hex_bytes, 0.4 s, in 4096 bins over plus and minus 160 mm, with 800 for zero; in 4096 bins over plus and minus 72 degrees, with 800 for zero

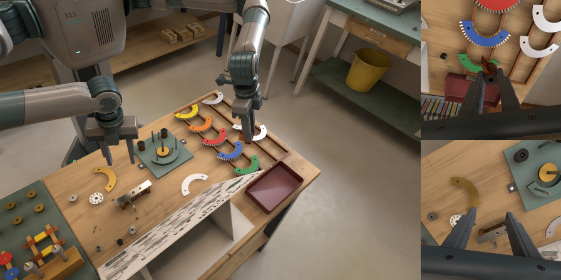R -211 711 513, 1 100 0, 99 -1 15, 56. L 192 691 628, 25 96 -11, 42 0 91, 23. Base. Camera 821, 7 76 65, 100 -9 0

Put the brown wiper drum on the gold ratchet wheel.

54453E9CE7FE7F9947906C9A52064188D804A0FE0D800800800
